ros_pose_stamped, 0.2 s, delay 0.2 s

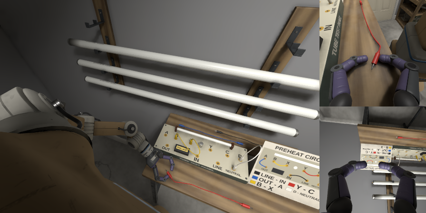R 345 -348 1012, 58 27 -77, -42 91 0, 25, tips 0 -21 130, 0 21 131. L 290 188 766, 16 -82 -55, -98 -19 0, 24, tips 0 22 129, 0 -18 130. Base. Head 44 44. Camera 74 56 1460, 52 49 -70, 69 -72 0
right_pose: {position: {x: 0.3449, y: -0.3477, z: 1.0116}, orientation: {x: -0.203, y: 0.918, z: 0.073, w: 0.332}}
right_gripper: {position: 0.0249}
right_thumb: {thumb_x: 0.0000, thumb_y: -0.0210, thumb_z: 0.1299}
right_index: {index_x: 0.0000, index_y: 0.0205, index_z: 0.1307}
left_pose: {position: {x: 0.2904, y: 0.1884, z: 0.7663}, orientation: {x: 0.678, y: -0.560, z: 0.366, w: 0.304}}
left_gripper: {position: 0.0243}
left_thumb: {thumb_x: 0.0000, thumb_y: 0.0224, thumb_z: 0.1293}
left_index: {index_x: 0.0000, index_y: -0.0184, index_z: 0.1302}
base: {forward: 0.0000, left: 0.0000, turn_left: 0.000}
head: {pan: 0.761, tilt: 0.773}

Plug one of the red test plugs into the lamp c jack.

right_pose: {position: {x: 0.3449, y: -0.3476, z: 1.0117}, orientation: {x: -0.203, y: 0.918, z: 0.073, w: 0.332}}
right_gripper: {position: 0.0244}
right_thumb: {thumb_x: 0.0000, thumb_y: -0.0212, thumb_z: 0.1298}
right_index: {index_x: 0.0000, index_y: 0.0202, index_z: 0.1308}
left_pose: {position: {x: 0.2902, y: 0.1891, z: 0.7722}, orientation: {x: 0.678, y: -0.560, z: 0.366, w: 0.304}}
left_gripper: {position: 0.0224}
left_thumb: {thumb_x: 0.0000, thumb_y: 0.0196, thumb_z: 0.1294}
left_index: {index_x: 0.0000, index_y: -0.0196, index_z: 0.1302}
base: {forward: 0.0001, left: -0.0001, turn_left: 0.000}
head: {pan: 0.758, tilt: 0.773}
